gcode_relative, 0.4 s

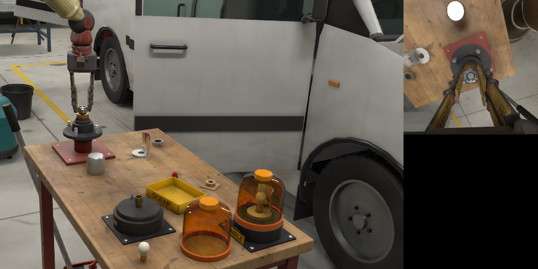R 490 244 176, 0 0 -100, -100 6 0, 31. Camera 378 -1473 723, 28 89 -35, 96 -27 7

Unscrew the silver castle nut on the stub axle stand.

G91 G1 X-0.4 Y0.4 Z0.2 A-0.4 B0.2 C47.8 S20.3
